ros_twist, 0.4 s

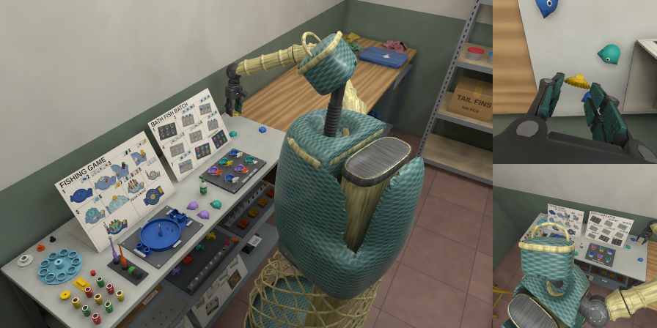R 866 -302 93, 1 0 -100, 9 100 0, 47. Camera -512 903 1137, 57 -55 -61, -67 -74 3

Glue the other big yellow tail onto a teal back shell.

twist: {linear: {x: -0.151, y: 0.065, z: 0.001}, angular: {x: 0.01, y: 0.00, z: 1.47}}
gripper: {position: 0.041}
